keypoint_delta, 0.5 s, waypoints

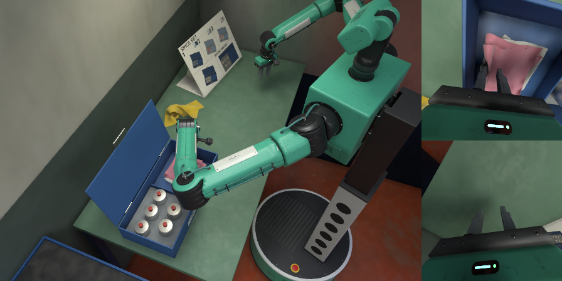R 270 1157 1354, 1 100 -1, -84 0 -55, 38. L -102 1221 866, 0 100 -2, -36 -2 -93, 22. Base. Camera 2135, -1 78 62, 100 1 0

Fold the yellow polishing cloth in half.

R500500500500500500500500500 L496406512510501502496500506 B500500500
